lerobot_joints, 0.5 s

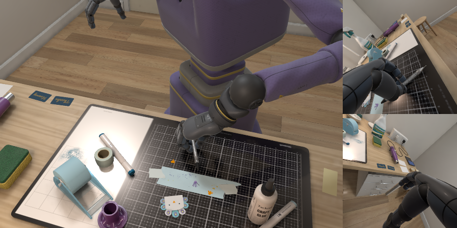R joints 101 12 -92 117 53 -98 103, 458 13 900, 0 0 -100, 100 0 0, 83, tips 17 -11 104, 26 92 107, 7 92 107. L joints -23 65 26 108 80 -52 -21, 423 484 771, 0 -1 -100, -92 39 0, 3, tips 17 -30 105, 26 -49 106, 7 -49 106. Torso joints 239. Camera 697 884 1338, -34 -64 -69, -88 47 0
{"right_j1.pos": 100.8, "right_j2.pos": 11.9, "right_j3.pos": -92.0, "right_j4.pos": 117.0, "right_j5.pos": 53.1, "right_j6.pos": -97.7, "right_j7.pos": 103.2, "right_grip.pos": 100, "right_thumb_x.pos": 16.7, "right_thumb_y.pos": -10.8, "right_thumb_z.pos": 104.2, "right_index_x.pos": 26.3, "right_index_y.pos": 91.7, "right_index_z.pos": 106.6, "right_middle_x.pos": 7.2, "right_middle_y.pos": 91.7, "right_middle_z.pos": 106.6, "left_j1.pos": -22.5, "left_j2.pos": 65.3, "left_j3.pos": 25.7, "left_j4.pos": 108.3, "left_j5.pos": 80.3, "left_j6.pos": -52.0, "left_j7.pos": -21.3, "left_grip.pos": 4, "left_thumb_x.pos": 17.0, "left_thumb_y.pos": -30.2, "left_thumb_z.pos": 105.2, "left_index_x.pos": 26.3, "left_index_y.pos": -49.3, "left_index_z.pos": 106.1, "left_middle_x.pos": 7.2, "left_middle_y.pos": -49.3, "left_middle_z.pos": 106.1, "t1.pos": 238.6}

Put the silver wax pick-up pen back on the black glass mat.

{"right_j1.pos": 100.8, "right_j2.pos": 11.9, "right_j3.pos": -92.0, "right_j4.pos": 117.0, "right_j5.pos": 53.1, "right_j6.pos": -97.7, "right_j7.pos": 103.2, "right_grip.pos": 100, "right_thumb_x.pos": 16.7, "right_thumb_y.pos": -10.8, "right_thumb_z.pos": 104.2, "right_index_x.pos": 26.3, "right_index_y.pos": 91.7, "right_index_z.pos": 106.6, "right_middle_x.pos": 7.2, "right_middle_y.pos": 91.7, "right_middle_z.pos": 106.6, "left_j1.pos": -22.5, "left_j2.pos": 65.3, "left_j3.pos": 25.7, "left_j4.pos": 108.3, "left_j5.pos": 80.3, "left_j6.pos": -52.0, "left_j7.pos": -21.3, "left_grip.pos": 45, "left_thumb_x.pos": 16.8, "left_thumb_y.pos": -8.7, "left_thumb_z.pos": 105.5, "left_index_x.pos": 26.3, "left_index_y.pos": -69.9, "left_index_z.pos": 106.4, "left_middle_x.pos": 7.2, "left_middle_y.pos": -69.9, "left_middle_z.pos": 106.4, "t1.pos": 238.6}
